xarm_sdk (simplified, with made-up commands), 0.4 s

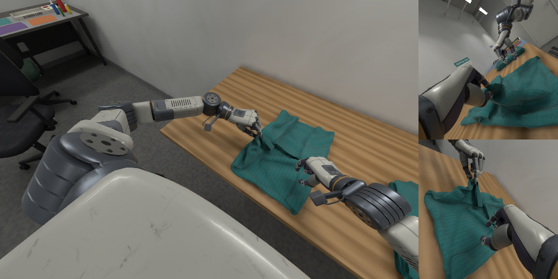R 473 -61 98, 11 17 -98, 75 64 20, 15, tips 15 26 124, 15 67 125, 6 44 74, -10 41 66, -21 39 60. L 522 135 107, 23 -61 -76, -16 75 -64, 0, tips 16 -41 122, 17 -55 124, 7 -45 63, -11 -43 56, -22 -42 51. Base. Head 39 54. Camera 107 46 609, 46 37 -81, 63 -78 0
right.set_servo_cartesian([472.7, -61.2, 97.7, 168.6, -3.1, 131.1])
right.set_gripper_position(130)
right.move_thumb(14.7, 26.0, 124.3)
right.move_index(15.0, 67.4, 125.5)
right.move_middle(6.5, 43.9, 73.9)
right.move_ring(-9.8, 40.5, 65.8)
right.move_little(-21.0, 38.9, 59.5)
left.set_servo_cartesian([521.8, 135.5, 107.2, -139.9, 4.3, -164.6])
left.set_gripper_position(0)
left.move_thumb(15.7, -41.4, 122.3)
left.move_index(16.8, -55.4, 124.3)
left.move_middle(6.6, -45.2, 62.5)
left.move_ring(-10.5, -43.0, 55.7)
left.move_little(-22.0, -41.8, 50.7)
base.move(0.0, 0.0, 0.0)
head.move(38.8, 54.3)

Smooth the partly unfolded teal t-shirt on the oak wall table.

right.set_servo_cartesian([467.5, -115.3, 106.0, 173.2, -7.5, 121.6])
right.set_gripper_position(133)
right.move_thumb(15.4, 25.5, 124.2)
right.move_index(15.6, 67.7, 125.3)
right.move_middle(6.4, 44.1, 73.6)
right.move_ring(-9.9, 39.8, 65.9)
right.move_little(-20.7, 38.8, 59.5)
left.set_servo_cartesian([520.5, 99.4, 114.5, -144.5, 5.8, -161.9])
left.move_thumb(19.8, -72.6, 105.2)
left.move_index(22.7, -23.6, 105.5)
left.move_middle(6.6, -45.2, 62.4)
left.move_ring(-10.7, -43.3, 55.6)
left.move_little(-21.4, -41.4, 51.3)
